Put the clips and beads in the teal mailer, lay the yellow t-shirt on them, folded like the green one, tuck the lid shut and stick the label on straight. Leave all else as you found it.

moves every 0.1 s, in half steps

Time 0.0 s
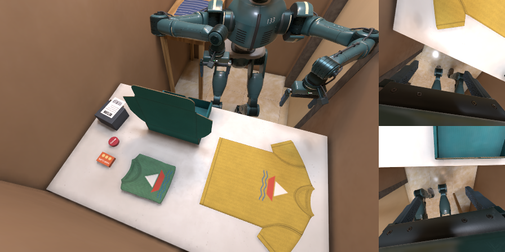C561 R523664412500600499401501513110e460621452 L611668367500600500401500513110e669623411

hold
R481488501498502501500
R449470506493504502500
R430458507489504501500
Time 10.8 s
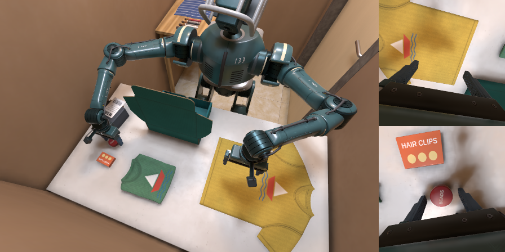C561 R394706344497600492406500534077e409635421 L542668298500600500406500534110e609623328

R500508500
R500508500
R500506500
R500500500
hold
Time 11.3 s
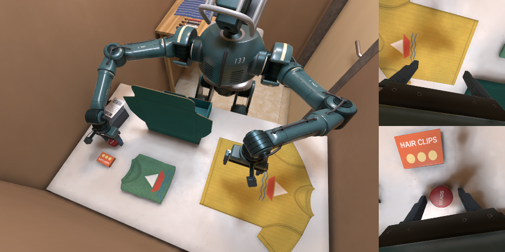C561 R394707344497600492406500534077e409635421 L541668298500600500406500534110e609623328

hold
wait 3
R500498500
R500494500
hold
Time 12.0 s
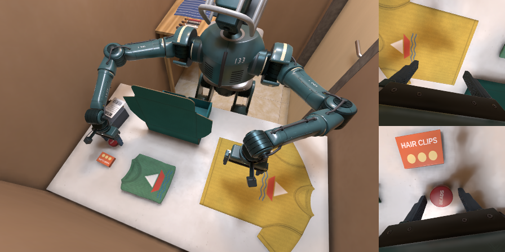C561 R394706344497600492406500534077e409635421 L542668298500600500406500534110e609623328

hold
hold
R500500500500500500496
hold
hold
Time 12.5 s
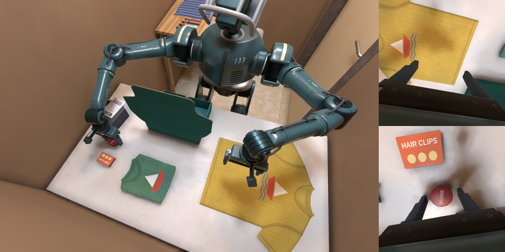C561 R394706344497600492406500534073e409635421 L542668298500600500406500534110e609623328

R500500500500500500496
hold
R500500500500500500496
hold
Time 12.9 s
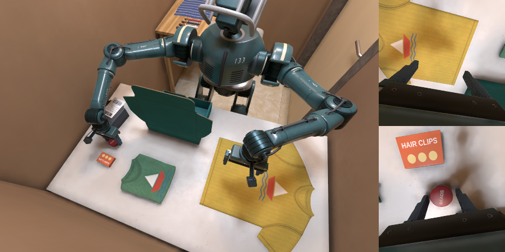C561 R394706344497600492406500534065e409635421 L542668298500600500406500534110e609623328

R500500500500500500496
hold
R500500500500500500496
hold
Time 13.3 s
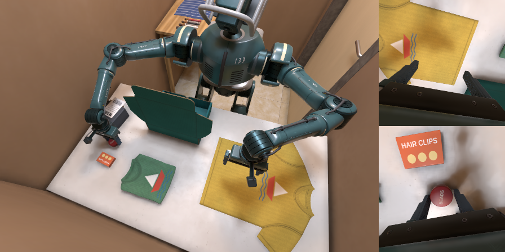C561 R394706344497600492406500534057e409635421 L542668298500600500406500534110e609623328

R500500500500500500496
hold
R500500500500500500496
hold
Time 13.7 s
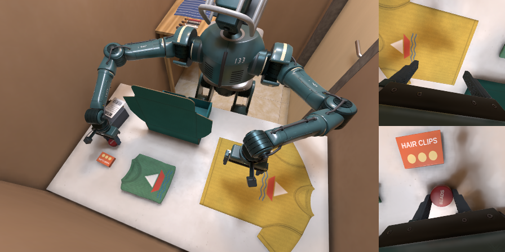C561 R394706344497600492406500534050e409635421 L542668298500600500406500534110e609623328

R500500500500500500496
hold
R500500500500500500496
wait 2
R500462502
R499424504
R499412506500500498500
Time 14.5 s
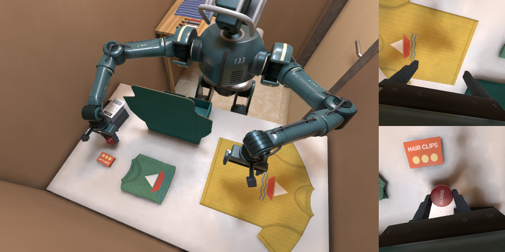C561 R394700344497600491406500534050e409633422 L541668298500600500406500534110e609623328

R500418508
R500418515
R501414521
R502414523e501472519
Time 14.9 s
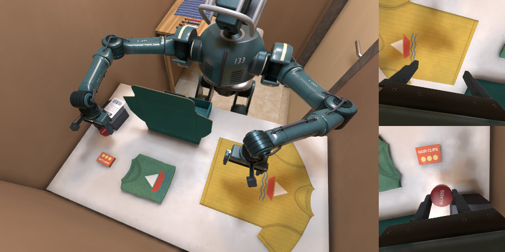C561 R394682347498600492406501534050e409628426 L542668298500600500406500534110e609623328

R505418528e502470523
R508422535
R511432544
R518452558
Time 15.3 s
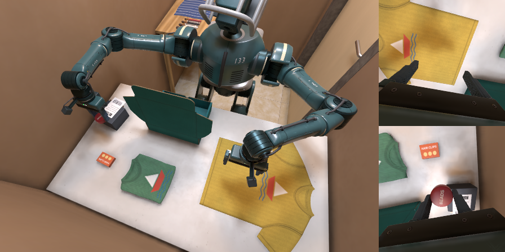C561 R396662356498600492406501534050e409623433 L542668298500600500406500534110e609623328

R525474572
R527490579
R529500582
R529506580
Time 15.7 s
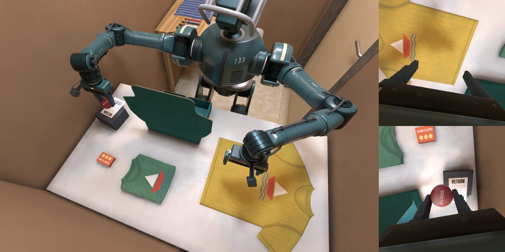C561 R402659372497600492406500534050e408629448 L542668298500600500406500534110e609623328

R530506578
R534506577
R544508571
R560512548
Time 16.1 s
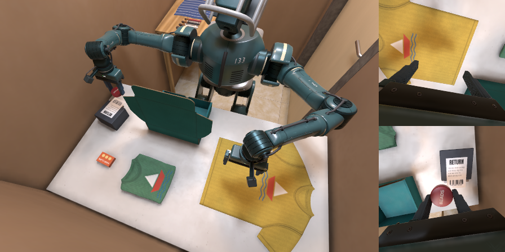C561 R409660389497600492406500534050e409638462 L542668298500600500406500534110e609623328

R576516519
R584520495
R587520481
R586520477
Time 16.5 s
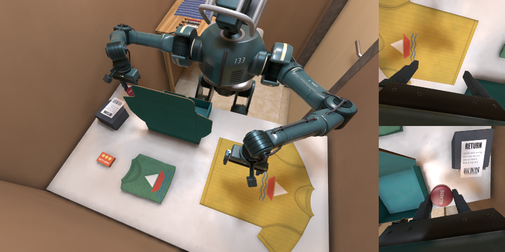C561 R427664390497600492406500534050e409638461 L542668298500600500406500534110e609623328

R585520474e495464464
R583520476
R579516475
R581518475
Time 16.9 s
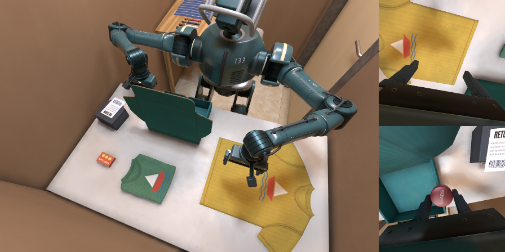C561 R445669385497600492406500534050e408630452 L542668298500600500406500534110e609623328

R583518476
R583518476
R581518475
R581518475e521452419
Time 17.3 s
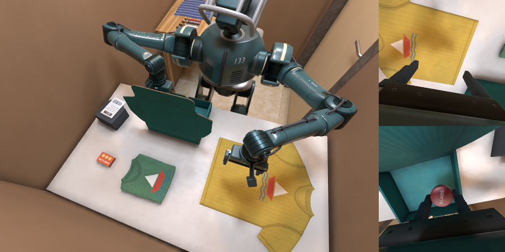C561 R462673379497600493406500534050e410620436 L542668298500600500406500534110e609623328

R583520474e531452411
R585520474e539458405
R585522474498500500500e545466404
R576530476e546478411
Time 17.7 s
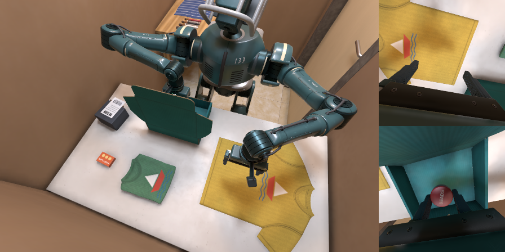C561 R481677374497600493406500534050e418611415 L542668298500600500406500534110e609623328

R565542480e544494418
R543562486e531512434
R522578493e519528449
R509586498e510538459
